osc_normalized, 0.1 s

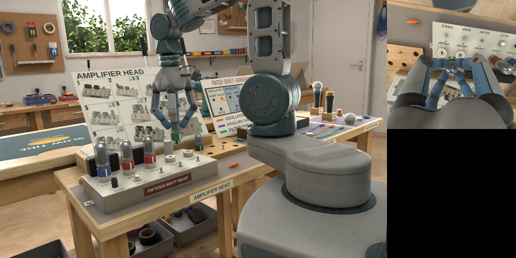R 477 -86 152, 0 -1 -100, 82 57 0, 23, tips 0 -21 157, 22 0 157, 0 21 157, -20 0 157. Base. Camera -30 525 306, 57 -79 -22, -82 -58 -7

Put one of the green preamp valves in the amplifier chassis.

[0.011, 0.052, -0.034, 0.002, 0.003, -0.040, 0.89, 0.000, 0.000, 0.000, 0.000, 0.000, 0.000, 0.000, 0.000, 0.000, 0.000, 0.000, 0.000, 0.000, 0.000, 0.000]
